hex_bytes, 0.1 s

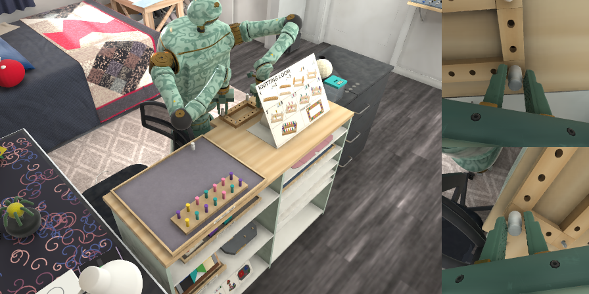R -10 1007 1376, 1 100 1, 100 -1 -1, 24. L 184 1008 1438, 0 100 0, 89 0 45, 24. Base. Camera 1050, -1 67 74, 100 2 0

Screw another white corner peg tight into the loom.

7FB7FD80B8047E6810EFE8008008007FD7FF80EF02800800800
